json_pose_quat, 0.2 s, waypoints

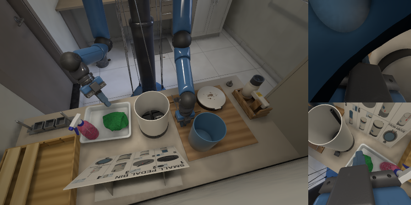R 543 -189 1035, 43 43 -79, 71 -70 0, 0. L 580 186 804, 8 2 -100, 15 -99 0, 10. Base. Camera 917 18 1560, -56 1 -83, 9 99 -5
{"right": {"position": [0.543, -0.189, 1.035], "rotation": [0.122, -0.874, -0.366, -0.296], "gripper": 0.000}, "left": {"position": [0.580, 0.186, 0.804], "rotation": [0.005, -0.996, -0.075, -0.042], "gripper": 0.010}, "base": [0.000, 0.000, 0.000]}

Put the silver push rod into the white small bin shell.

{"left": {"position": [0.579, 0.186, 0.816], "gripper": 0.000}}
